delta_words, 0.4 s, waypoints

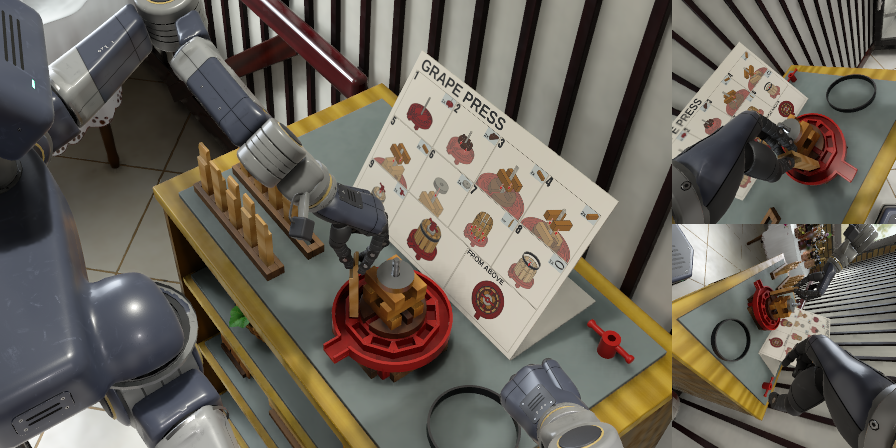R 253 905 500, 46 82 34, -59 0 81, 29, tips 15 16 125, 15 77 125, 6 43 74, -10 41 66, -21 39 60. L 34 954 776, 0 100 -3, -99 0 -12, 2, tips 14 -34 124, 27 -49 125, 4 -53 125, -10 -43 56, -22 -42 51. Base. Camera 1143, 0 75 66, 100 0 0

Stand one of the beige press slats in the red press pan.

R left 1 tipaway 0 open 1t500500500i500499500m500500499r500500499l500501499 L left 1 down 4 away 1 close 2t505469486i493512494m501512493r500500500l500500500 B500500500
